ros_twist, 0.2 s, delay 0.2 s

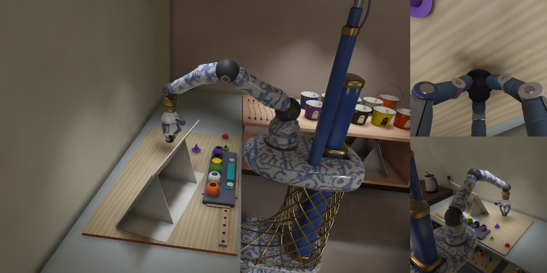R 609 -45 85, 2 0 -100, 90 44 1, 20, tips 0 -17 146, 16 10 146, -16 9 146. Base. Camera 309 1219 787, 8 -88 -47, -99 -12 6

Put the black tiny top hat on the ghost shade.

twist: {linear: {x: -0.208, y: 0.077, z: 0.072}, angular: {x: 0.00, y: 0.00, z: 0.00}}
gripper: {position: 0.006}
thumb: {thumb_x: 0.000, thumb_y: 0.000, thumb_z: 0.000}
index: {index_x: 0.000, index_y: 0.000, index_z: 0.000}
middle: {middle_x: 0.000, middle_y: 0.000, middle_z: 0.000}
cmd_vel: {linear: {x: 0.000, y: 0.000}, angular: {z: 0.00}}
